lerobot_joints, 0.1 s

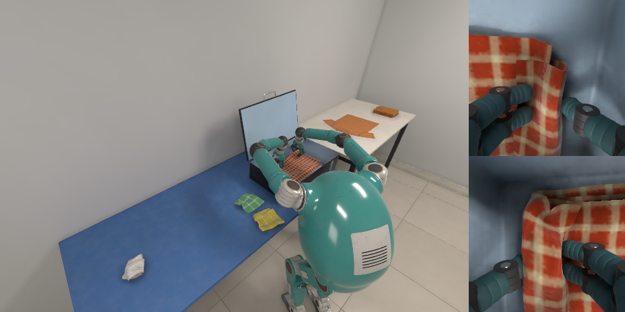R joints 117 41 -93 52 -92 73 12, 726 -184 32, 25 -16 -95, -87 -46 -16, 24, tips 0 -21 145, 12 20 146, -12 20 147. L joints 123 38 -96 75 -86 71 88, 619 40 29, 17 2 -99, 89 42 16, 24, tips 0 21 146, 12 -20 147, -12 -20 147. Torso joints 368. Base. Camera -578 661 1011, 80 -21 -56, -26 -97 -1
{"right_j1.pos": 117.2, "right_j2.pos": 40.9, "right_j3.pos": -93.0, "right_j4.pos": 52.1, "right_j5.pos": -92.4, "right_j6.pos": 72.7, "right_j7.pos": 12.3, "right_grip.pos": 19, "right_thumb_x.pos": 0.0, "right_thumb_y.pos": -21.0, "right_thumb_z.pos": 145.2, "right_index_x.pos": 11.5, "right_index_y.pos": 20.3, "right_index_z.pos": 146.3, "right_middle_x.pos": -11.5, "right_middle_y.pos": 20.1, "right_middle_z.pos": 146.6, "left_j1.pos": 122.8, "left_j2.pos": 38.5, "left_j3.pos": -95.7, "left_j4.pos": 75.0, "left_j5.pos": -85.9, "left_j6.pos": 71.3, "left_j7.pos": 88.1, "left_grip.pos": 19, "left_thumb_x.pos": 0.0, "left_thumb_y.pos": 21.1, "left_thumb_z.pos": 145.6, "left_index_x.pos": 11.5, "left_index_y.pos": -20.3, "left_index_z.pos": 146.6, "left_middle_x.pos": -11.5, "left_middle_y.pos": -20.0, "left_middle_z.pos": 146.6, "t1.pos": 367.7, "forward.pos": 0.0, "left.pos": 0.0, "turn_left.pos": 0.0}

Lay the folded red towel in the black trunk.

{"right_j1.pos": 117.2, "right_j2.pos": 40.8, "right_j3.pos": -92.9, "right_j4.pos": 51.9, "right_j5.pos": -92.6, "right_j6.pos": 72.1, "right_j7.pos": 12.3, "right_grip.pos": 20, "right_thumb_x.pos": 0.0, "right_thumb_y.pos": -21.1, "right_thumb_z.pos": 145.2, "right_index_x.pos": 11.5, "right_index_y.pos": 20.3, "right_index_z.pos": 146.2, "right_middle_x.pos": -11.5, "right_middle_y.pos": 20.7, "right_middle_z.pos": 146.3, "left_j1.pos": 122.9, "left_j2.pos": 38.7, "left_j3.pos": -96.0, "left_j4.pos": 75.4, "left_j5.pos": -86.8, "left_j6.pos": 70.8, "left_j7.pos": 88.6, "left_grip.pos": 19, "left_thumb_x.pos": 0.0, "left_thumb_y.pos": 21.8, "left_thumb_z.pos": 145.2, "left_index_x.pos": 11.5, "left_index_y.pos": -20.0, "left_index_z.pos": 146.5, "left_middle_x.pos": -11.5, "left_middle_y.pos": -20.6, "left_middle_z.pos": 146.4, "t1.pos": 367.7, "forward.pos": 0.1, "left.pos": 0.0, "turn_left.pos": 0.0}
